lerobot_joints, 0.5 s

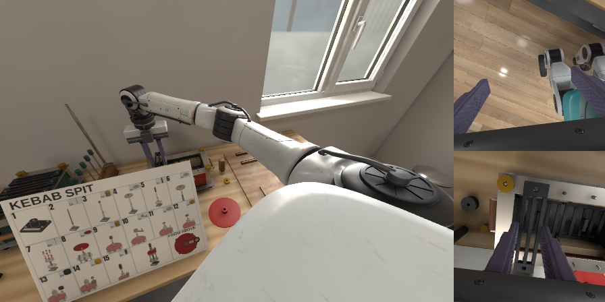R joints 83 25 -70 51 -106 98 56, 620 -260 153, 1 0 -100, -54 -84 0, 33. L joints 12 127 26 129 -38 92 -135, 248 279 365, 0 0 -100, 0 -100 0, 128. Torso joints 338. Base. Head -52 38. Camera 123 -68 561, 49 -62 -61, -79 -61 0
{"right_j1.pos": 82.6, "right_j2.pos": 25.4, "right_j3.pos": -70.0, "right_j4.pos": 50.7, "right_j5.pos": -106.2, "right_j6.pos": 98.3, "right_j7.pos": 55.7, "right_grip.pos": 26, "left_j1.pos": 11.9, "left_j2.pos": 127.4, "left_j3.pos": 26.0, "left_j4.pos": 129.1, "left_j5.pos": -37.6, "left_j6.pos": 91.9, "left_j7.pos": -135.0, "left_grip.pos": 100, "t1.pos": 338.4, "forward.pos": 0.0, "left.pos": 0.0, "turn_left.pos": 0.0, "pan.pos": -52.1, "tilt.pos": 37.7}

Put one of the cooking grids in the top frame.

{"right_j1.pos": 82.5, "right_j2.pos": 24.8, "right_j3.pos": -70.1, "right_j4.pos": 49.5, "right_j5.pos": -106.0, "right_j6.pos": 98.4, "right_j7.pos": 55.2, "right_grip.pos": 18, "left_j1.pos": 11.9, "left_j2.pos": 127.3, "left_j3.pos": 26.0, "left_j4.pos": 129.1, "left_j5.pos": -37.6, "left_j6.pos": 91.9, "left_j7.pos": -134.9, "left_grip.pos": 100, "t1.pos": 338.5, "forward.pos": 0.0, "left.pos": 0.0, "turn_left.pos": 0.0, "pan.pos": -52.1, "tilt.pos": 37.7}
